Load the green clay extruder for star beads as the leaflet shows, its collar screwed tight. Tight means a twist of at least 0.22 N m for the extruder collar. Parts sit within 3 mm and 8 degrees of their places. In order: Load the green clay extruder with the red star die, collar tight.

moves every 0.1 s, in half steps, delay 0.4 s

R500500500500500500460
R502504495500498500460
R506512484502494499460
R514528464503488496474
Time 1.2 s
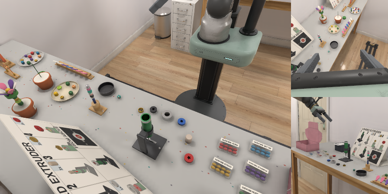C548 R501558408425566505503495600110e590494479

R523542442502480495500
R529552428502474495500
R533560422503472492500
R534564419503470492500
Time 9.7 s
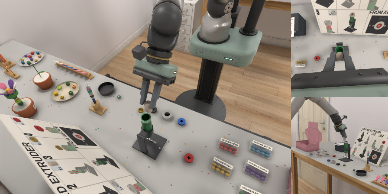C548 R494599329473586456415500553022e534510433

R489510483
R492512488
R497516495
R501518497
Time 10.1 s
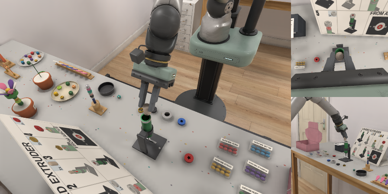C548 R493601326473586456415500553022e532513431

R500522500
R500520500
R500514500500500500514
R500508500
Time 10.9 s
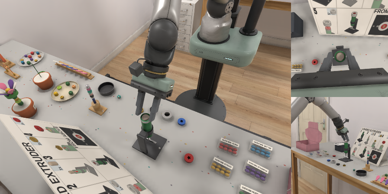C548 R492607324473586456415500553036e531515427

R505496511
R509494522500502500500
R507500537498508501500
R500512547498516501500
R491524551501526502500
R483538553501532502500
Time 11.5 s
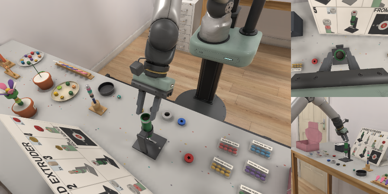C548 R493607327473586456415500553036e532514429

R479544553498534501500
R478544555498534501500
R479544553501534502500
R481544552501536502500
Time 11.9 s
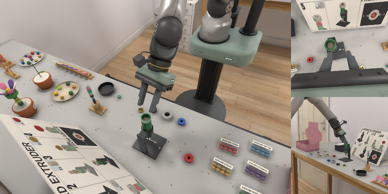C548 R492611336465585461424500565036e538510430

R481546552499536503500
R482546549499534503500
R484548545499534503500
R485546543499536503500
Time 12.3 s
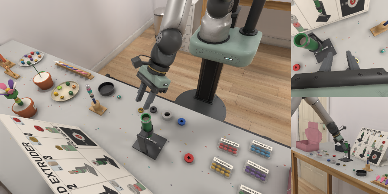C548 R487621348456585470444500583036e545509424

R488546535501534502500
R489544528501530502500
R493532517499522503500
R499520507498514501500
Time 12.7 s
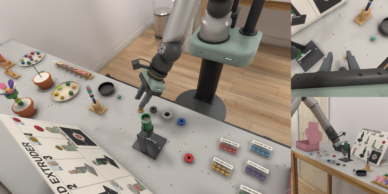C548 R484631359448583482468500595036e551512415

R500510504
hold
hold
hold
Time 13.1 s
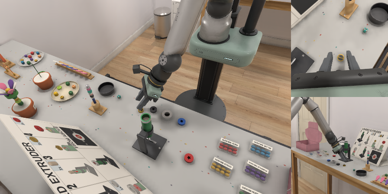C548 R482640364444583493489500599036e553518406

R502508499502500499478
R502518499
R499526498e497516484
R500530500e498520479
R500524500e504518480
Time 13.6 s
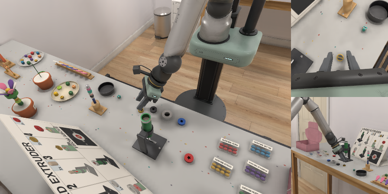C548 R482640365444583493489501599036e552518406

R500516500e504512485
R500508500e501506493
Re501502497
hold
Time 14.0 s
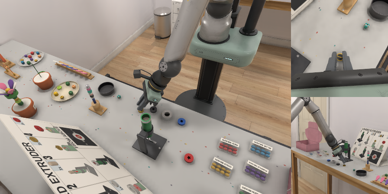C548 R482645364445583494489500599014e552522402

R500500500500500500486
hold
hold
hold
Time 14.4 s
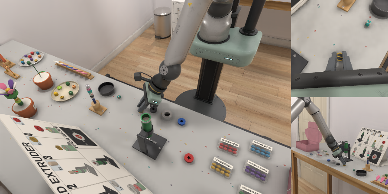C548 R482648364445583494489500599014e552523400

hold
hold
R500488500500496500500
R499472498500490500500
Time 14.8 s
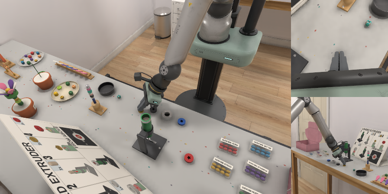C548 R482648364445583494489500599001e552523400

R500452496502480499500
R503436492503472496500
R505428491505468496500
R505428487505466496500
R505434482503464496500
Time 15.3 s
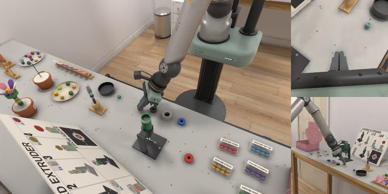C548 R482645364445583492485500599001e552521402

R506436479503464496500
R508442476505464496500
R509446473505464496500
R510452471503464496500
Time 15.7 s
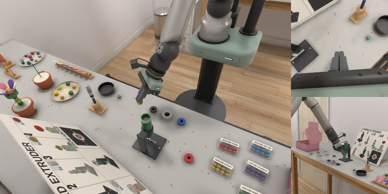C548 R483628361451585481459498591001e547509422

R511456468503464496500
R512462465505464496500
R512466461504464494500
R515472457502464495500
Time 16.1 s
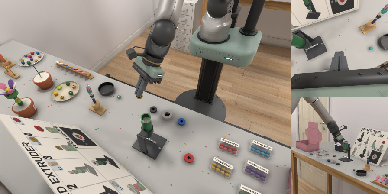C548 R484616357459587472439497579001e543506432

R516476455503464496500e452526512
R517480452503464496500e444536508
R517484452503466496500e439542503
R517490452503468496500e437550495
